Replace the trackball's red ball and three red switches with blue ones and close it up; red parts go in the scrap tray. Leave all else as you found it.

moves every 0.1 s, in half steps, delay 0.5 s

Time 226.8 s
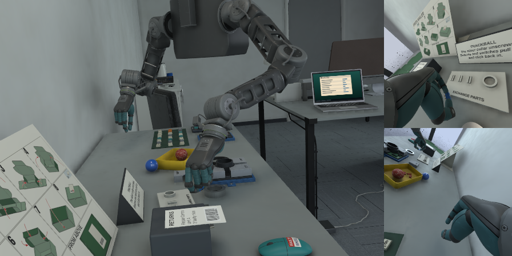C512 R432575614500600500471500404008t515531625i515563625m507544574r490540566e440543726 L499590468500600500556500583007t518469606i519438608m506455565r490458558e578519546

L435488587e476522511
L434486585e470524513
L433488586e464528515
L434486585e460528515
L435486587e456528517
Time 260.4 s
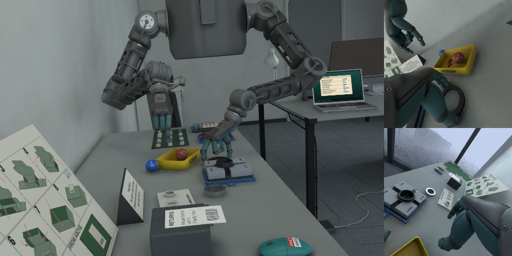C512 R478567532500600500506500400035t515513624i515581626m506544574r490540566e421541625 L517596556499600499591501541076t515498624i524408625m507405625r490460566e616533610

L502468499502498499500t500496500i500501500m499500500
L501442487500490500500t500490500i500504500m500501500r500500499
L500430476500480500500t500486500i499506500m500503499r500500497
L504442452500458500500t500487500m500506499
L506468431500436500500t501487500i499507500m500507499r500500497
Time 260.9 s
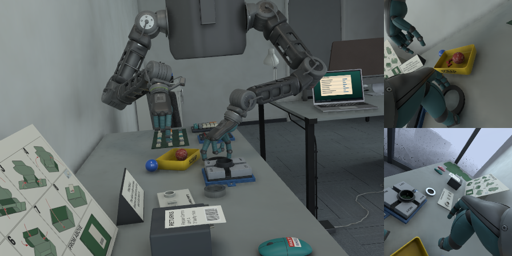C512 R478567532500600500506500400035t515513624i515581626m506544574r490540566e421542625 L517596556499600499591501541072t515496624i524409625m507409625r490460566e616533610

L506486419500426500500m500507500r500500497e453520495
L505492417500424500500e442520489
L506492416499424498500r500500497
L506494416499424498500
L507494421497428499500t500487500r500499497
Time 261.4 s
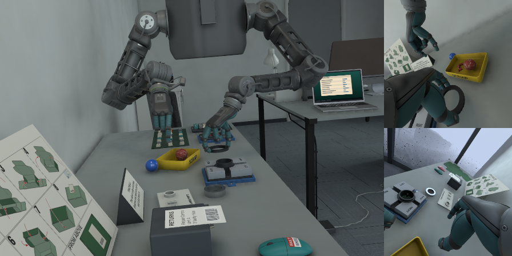C512 R478567532500600500506500400035t515513624i515581626m506544574r490540566e421541625 L518583551500600500584500555069t515494624i524410625m506410625r490460563e617531608

L505496429497436499500
L504502449499454498500
L502506467500472500500r500499499
L502506484500486500500
L501504494499494498500
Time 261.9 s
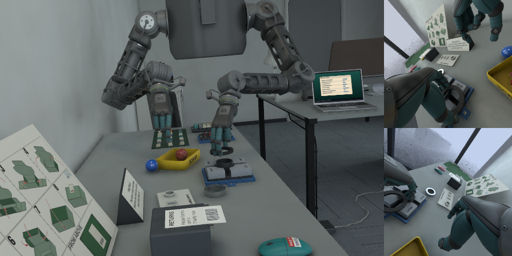C512 R478567532500600500506500400035t515513624i515581626m506544574r490540566e421542625 L519581530500600501531499595069t515494624i524411625m506410625r490460559e601536606

L499502498497498499500r500499499
hold
L500500500
hold
hold
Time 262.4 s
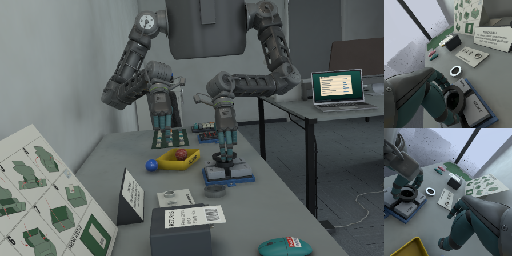C512 R478567532500600500506500400035t515513624i515581626m506544574r490540566e421542625 L520581518500600501495499600069t515494624i524411625m506410625r490458557e588536602

L501500504490500499500
L499502510479500497500
L498504516472500497500
L497504514473500499500e519512521
L500506507482500498500
L500510500490500499500
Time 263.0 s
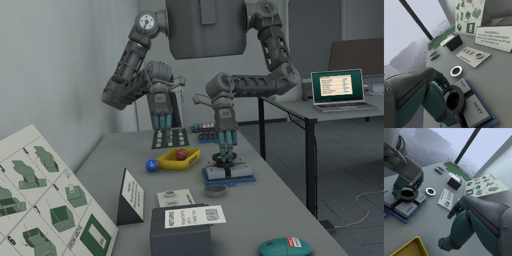C512 R478567532500600500506500400035t515513624i515581626m506544574r490540566e421542625 L520581517500600500494500600069t515494624i524411625m506410625r490457556e588536602

L499510496500500500500
L499508491508500502500
L501504487523500502500
L501506487533500502500
L500506493528500503500
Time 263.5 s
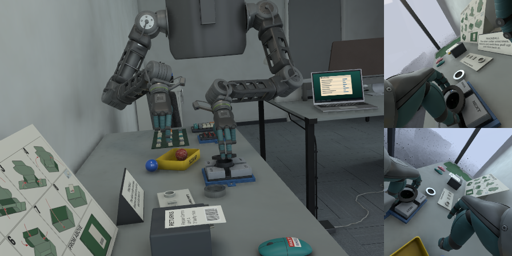C512 R478567532500600500506500400035t515513624i515581626m506544574r490540566e421541625 L520582519501598480494520598069t515494624i524411625m506410625r490457556e592539607

L501508497516500502500
L500510500507500500500
L500510500
L500506500
hold
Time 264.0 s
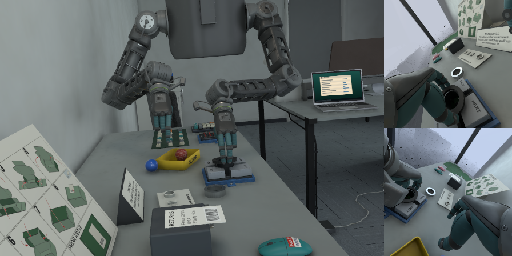C512 R478567532500600500506500400035t515513624i515581626m506544574r490540566e421541625 L520584518501600492494508600069t515494624i524411625m506410625r490457556e589537604

hold
hold
hold
Rt500497501i501504501m500500505
Rt500490501i503512501m499503522
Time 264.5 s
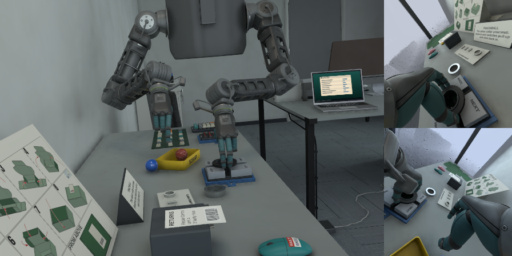C512 R478567532500600500506500400035t515513624i515581626m506544574r490540566e421541625 L520586517500600500494500600069t515494624i524411625m506410625r490457556e587536603

Rt500481500i505516500m498525542
Rt501479498i506520498m499549544
Rt501484498i506513498m500558529
Ri504508498m502537509
Rt500497499m502520500
Rm501507500
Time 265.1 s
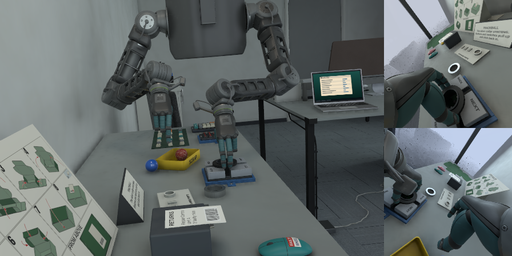C512 R478567532500600500506500400045t515507625i517589627m506544588r490540566e421541625 L520587518500600500494500600069t515494624i524411625m506410625r490457556e587537603

hold
hold
hold
hold
hold
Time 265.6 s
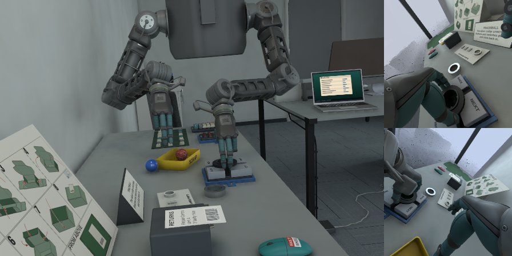C512 R478567532500600500506500400096t515488623i523606624m506604625r490540566e421541625 L520587518500600500494500600069t515494624i524411625m506410625r490457556e588537603

Re507506503
Re528518513
Re546528522
Re556530525
Re557528524
Re543518517
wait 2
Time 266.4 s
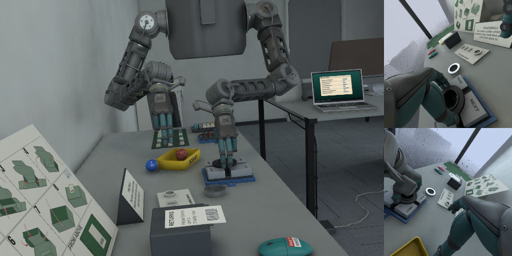C512 R478567532501600500506500400096t515488623i523606624m506606626r490540566e423543626 L520587518500600500494500600069t515494624i524411625m506410625r490457556e588537603

hold
hold
hold
hold
hold
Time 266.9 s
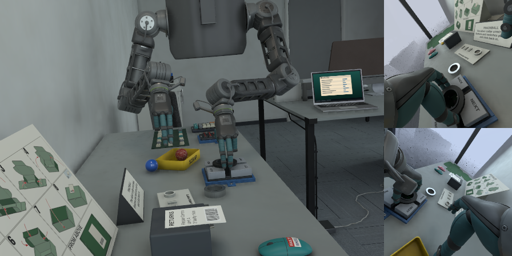C512 R478567532500600500506500400096t515488623i523606624m506606626r490540566e434549631 L520587518500600500494500600069t515494624i524411625m506410625r490457556e587536603

R492506506500496500500t500514502i500488502m500492500 Lt501491500i500504500m500504500
R483512511500490500500t500516502i500484502m500488500 Lt500498500i500501500m500501500
R469522518500482500500t500509501i500486501 Lt500502500i500498500m500498500
R461532524500476500500t500505500i500497500m500490500 L500498500t500504500i500496500m500496500
R452538530500472500500t500503500i500498500m500496500 L500484500t500507500i500493500m500493500r500500501
R447540533500468500500m500496500 L503468501t500509500i500492500m500492500r500501505
R448538530500470500500t500504501i500499500m500500499 L522454504500508500500t500506500i500495500m500495500
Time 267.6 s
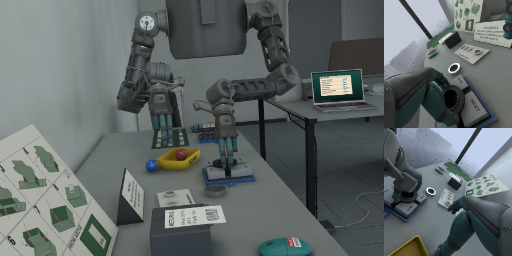C512 R477568533500600500508500400092t515494624i523599625m506602626r490540566e433548631 L520587518500600500494500600069t515495624i524411625m506410625r490457556e587536603

R455536526500474500500t500508500i500497500m500497499r500500498 L546448510500514500500r500501505
R475534517500482500500t500501500i500501500m500499500r500500501 L576448516500522500500r500501505e590490512
R489528509t500504500i500499500m500497500r500500499 L589456522500528500500r500501505e604484519
R499518503500498500500t500496499i500501499m500500501r500500501 L591460521500528500500
R500510500 L582466517502524499500
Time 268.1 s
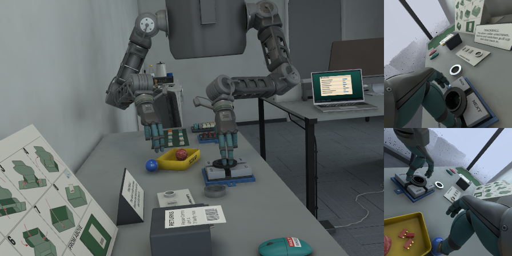C512 R466577540500600500532500405072t515504625i523590626m506591626r490540566e420544641 L520582518500600500495500600087t515504624i524402625m506402625r490458559e588536602

Rm500501500 L559474513503518501500
Rt500498500 L540484509501512502500
L521492505500508500500
L508496502
hold
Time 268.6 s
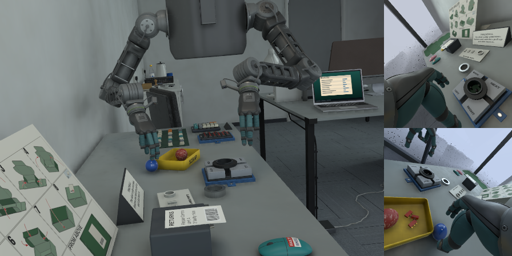C512 R461583543500600500542500409067t515507625i523589625m506589625r490540565e413540646 L540570522500600499516501599088t514505624i524402625m506401625r490460566e610533606

L500500500
hold
hold
hold
R501512497t500506500i500493500m500495500
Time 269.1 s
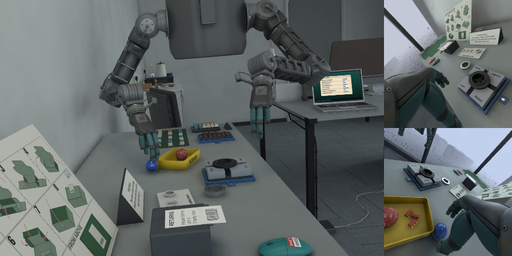C512 R461584543500600500541500409071t515504624i523590625m506590625r490540566e413540646 L548567523500600500524500597088t514505624i524402625m506401625r490460566e620530609

R501524494 L503500501
R499530496i500493500m500495500 L511500512500498500500
R498530497t500505500i500494500m500495500 L523500528500494500500
R500528500t500505500i500494500m500495500 L539500551500488500500
R501522502m500495500 L552500566500486500500
R501512502t500504500i500496500m500495500 L564500577500484500500
Rt500504500i500496500m500495500 L567502582500482500500e568480572
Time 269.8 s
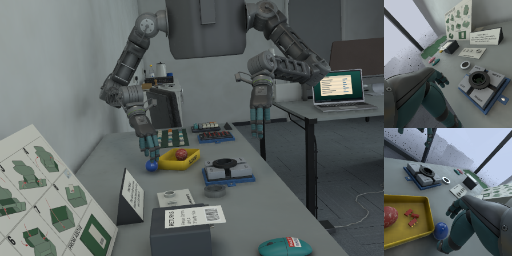C512 R461586543500600500541500409062t515508624i523584625m506586625r490540566e414540646 L548567524500600500524500597088t515505624i524402625m506401625r490460566e620530609

Rt500504500i500496500m500495500 L570500586500480500500
Rt500504500i500496500m500495500 L570500586500482500500
Rt500504500i500496500m500495500 L565500582503482501500
Rt500499500i500501500m500495500 L556502573503484501500
Rm500495500 L543500553500488500500
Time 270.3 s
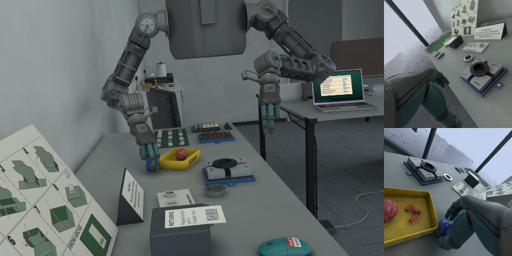C512 R461592542500600500541500409049t515514624i523577625m506579625r490540566e415541647 L559567537500600499514500599088t515505624i524402625m506401625r490460566e631530621

Rt500502500i500499500m500499500 L529500536500492500500
Rt500509499i500497500m500499499r500500499 L515500519
R499498498t500514498i500494499m500498498r500500497 L507500507
R500488500t500511498m500496498
R500474500t501507499i499496499m500496499r500500497
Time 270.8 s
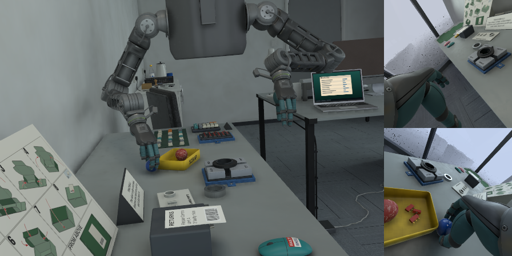C512 R461592542500600500541500409040t515517624i524573625m506572625r490540566e415541647 L576567558500600500498500600088t515505624i524402625m506401625r490460566e647520641

R500458500r500500497
R503444498
R516436492t500508499m500496499r500500497
R533436485t500510499i500495500m500495499r500501497
R561454476t500511498i500494499
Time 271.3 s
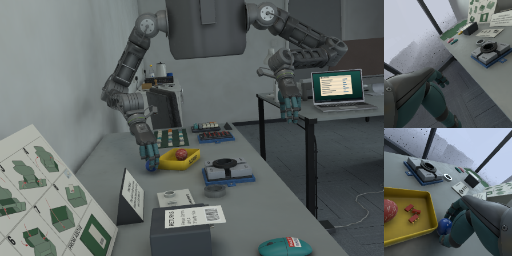C512 R461591542500600500541500409038t515519624i524573625m506572625r490540563e415541646 L581567563500600500494500600088t515505624i524402625m506401625r490460566e651515645

R584474468500502500500r500501498
R597492461502504499500t501512498i499493499m500493498r500501498
R599498460500504500500
R597500461500504500500
R596498464m500494498r500501499
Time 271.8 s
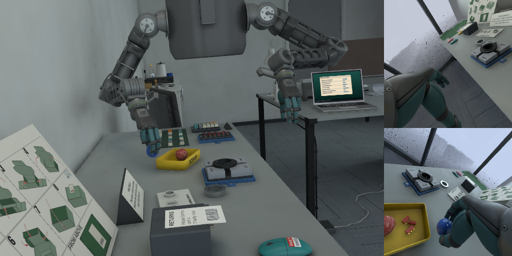C512 R464577541500600500541500409038t515519624i523573625m506571625r490540559e414541642 L581567563500600500494500600088t515505624i524402625m506401625r490460566e651515645

R598498463500502500500
R595500463500504500500
R592500465e565494449
R586500466e545484445
R574498470497502499500e524476443
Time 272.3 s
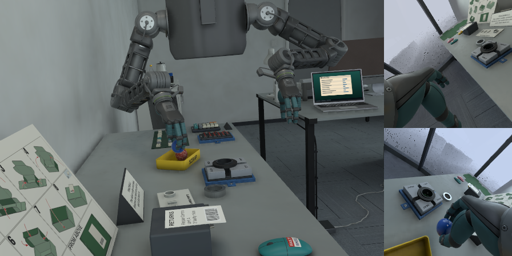C512 R487574531500600500539500408038t515519624i524572625m506571625r490542556e430546627 L581567563500600500494500600088t515505624i524402625m506401625r490460566e651515645

R558500475e510474447
R536506485500502500500e502478463
R517512493e498488479
R506510498e497496492
R502506499e499500498
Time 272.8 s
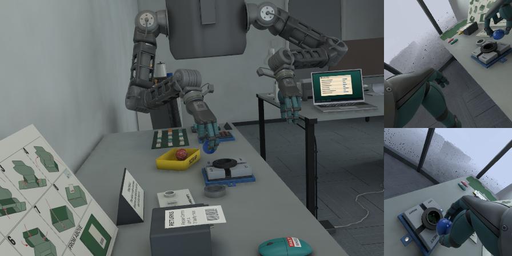C512 R512574521500600501537501407038t515519624i524572625m506571625r490543556e447546612 L581567563500600500494500600088t515505624i524402625m506401625r490460566e651515645

R502502499499500498500 L500500500
hold
hold
hold
hold
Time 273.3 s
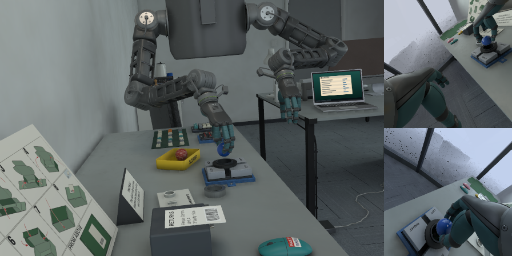C512 R520576517499600500535501406038t515519624i524572625m506571625r490543556e448541604 L581567563500600500494500600088t515505624i524402625m506401625r490460566e651515645

R498512497
R497526495
R498532497
R500528500
R500524500
R500520500
